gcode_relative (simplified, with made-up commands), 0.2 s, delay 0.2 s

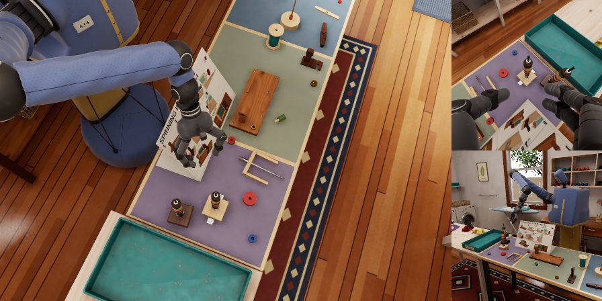R 771 -149 296, 42 -23 -88, -48 -87 0, 60, tips 0 -42 168, 15 41 169, -15 40 169. Base. Camera 1058 -457 1430, -20 30 -93, 78 62 3

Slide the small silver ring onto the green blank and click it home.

G91 G1 X-7.0 Y4.5 Z4.3 A-2.8 B-5.3 C0.2 S60.5
